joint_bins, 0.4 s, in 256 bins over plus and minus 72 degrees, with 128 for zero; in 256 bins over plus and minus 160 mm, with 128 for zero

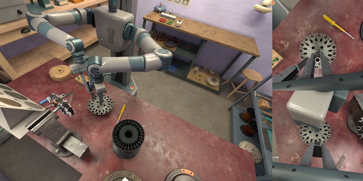R joints 100 4 -93 92 -92 63 -156, 592 204 126, 19 40 -89, 92 -40 2, 25. L joints 104 48 -101 101 -81 88 -163, 611 292 102, -1 0 -100, 57 82 0, 18. Torso joints 543. Base. Camera 961 637 747, -62 -22 -75, -46 88 13

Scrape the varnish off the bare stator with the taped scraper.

125 129 129 127 128 125 128 31 128 128 128 127 129 128 132 0 128 128 128 128
